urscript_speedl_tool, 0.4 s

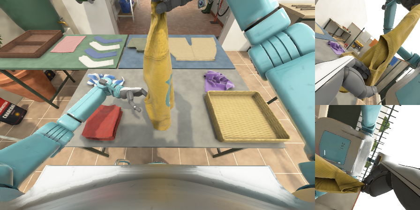R 6 53 254, -87 34 -35, 31 -18 -93, 0, tips 15 38 125, 22 48 125, 5 48 125. L -57 378 245, 51 9 -85, -86 0 -51, 35, tips 15 -22 124, 21 -72 125, 4 -71 125. Base. Head 0 56. Camera 1432, 0 83 56, 100 0 0

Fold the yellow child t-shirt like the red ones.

speedl(in_tool([0.000, 0.000, 0.000, 0.00, 0.00, 0.00]), a=5) # right
rq_move(255) # right
set_thumb([0.000, 0.000, 0.000]) # right
set_index([0.000, 0.000, 0.000]) # right
set_middle([0.000, 0.000, 0.000]) # right
speedl(in_tool([0.011, -0.009, 0.045, 0.00, 0.00, 0.00]), a=5) # left
rq_move(162) # left
set_thumb([0.000, 0.000, 0.000]) # left
set_index([0.000, 0.000, 0.000]) # left
set_middle([0.000, 0.000, 0.000]) # left
set_base([0.000, 0.000, 0.000])
set_head([0.00, 0.00])
